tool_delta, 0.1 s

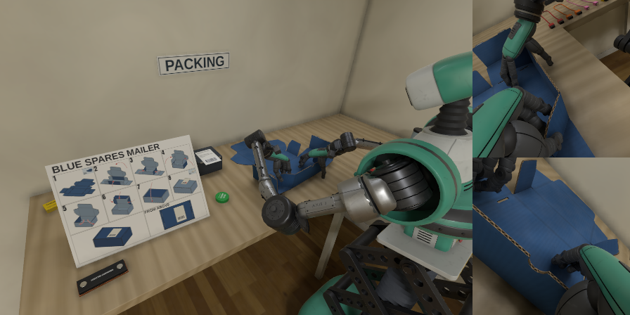R 369 642 951, -4 100 4, -74 -6 68, 96, tips 15 -13 122, 21 105 125, 4 107 125, -12 107 121, -28 104 102. L 208 607 833, 15 97 -21, -84 2 -54, 11, tips 18 -42 122, 21 -86 129, 4 -49 125, -13 -71 121, -28 -84 110. Base. Camera 1456, 2 52 85, 100 -3 0

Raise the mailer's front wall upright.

R498499518503500500493t500506502i500501500m502499502r500500500l500500500 L498500500500501500502t500500500i500498500m500498500r500498500l500498500 B500500500
